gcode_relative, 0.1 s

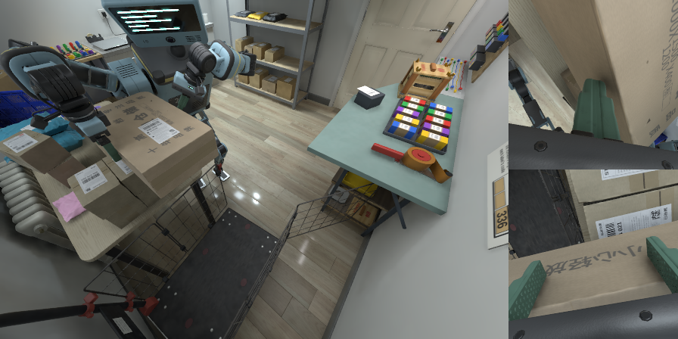R 489 -463 1095, -5 -7 -100, -99 -15 6, 104. L 444 -184 1102, -26 -56 -79, -37 -69 62, 0. Base. Camera 1121 -386 1490, -48 42 -77, 67 74 -2

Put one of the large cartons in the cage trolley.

T1 G91 G1 X0.0 Y0.0 Z0.0 A0.0 B0.0 C0.0 S104.0
M100 (base) 1.8 0.5 0.1
